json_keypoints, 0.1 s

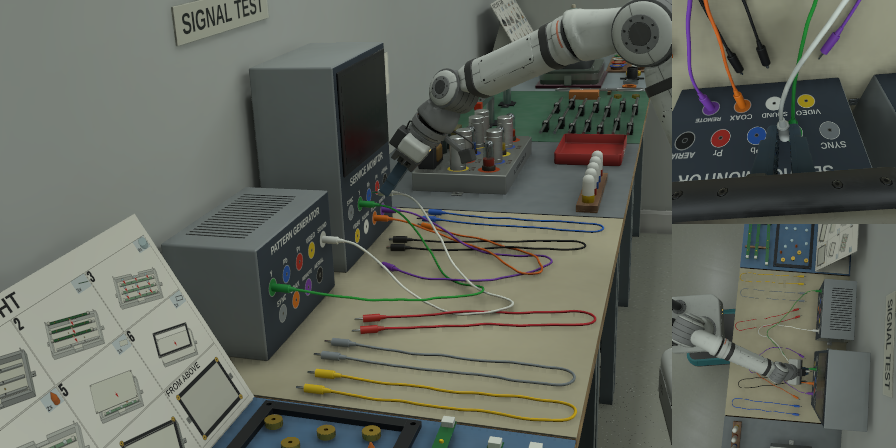R 639 -277 137, 58 -8 -81, 14 99 0, 11. Camera 380 1316 631, 21 -92 -33, -98 -20 -7
{"arm": {"points": [569.6, -266.7, 234.1, 636.8, -292.0, 136.7, 641.3, -261.4, 136.8]}}

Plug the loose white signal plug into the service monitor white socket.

{"arm": {"points": [568.4, -278.9, 207.4, 636.6, -299.5, 110.3, 639.7, -279.7, 110.3]}}
